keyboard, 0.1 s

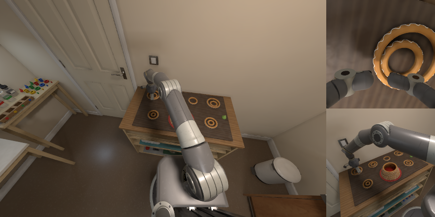R -104 804 777, 0 99 14, -1 -14 99, 18, tips 0 -22 158, 30 124 157, 0 20 160, -30 125 157. Base. Camera 871, 0 79 61, 100 0 0

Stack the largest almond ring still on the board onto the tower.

> a1 f3 w2
